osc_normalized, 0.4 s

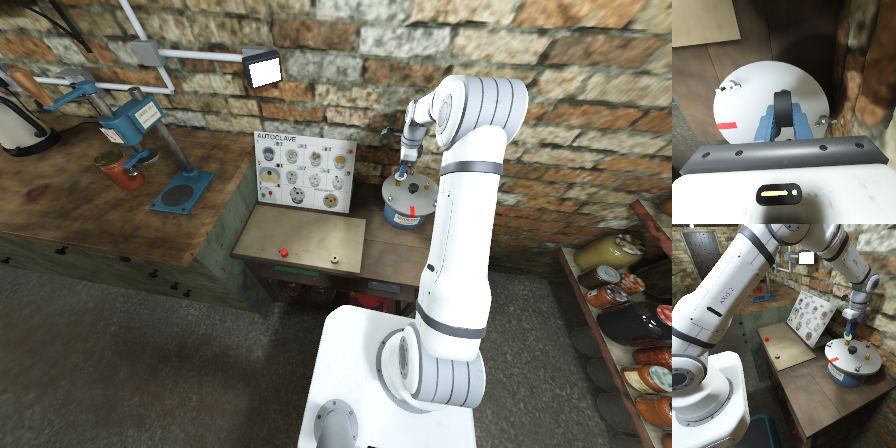R 685 56 212, 0 0 -100, 100 2 0, 21. Camera -5 165 789, 57 12 -82, 21 -98 0

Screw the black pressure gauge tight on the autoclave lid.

[-0.002, 0.002, 0.063, 0.000, 0.000, -0.011, 0.16]
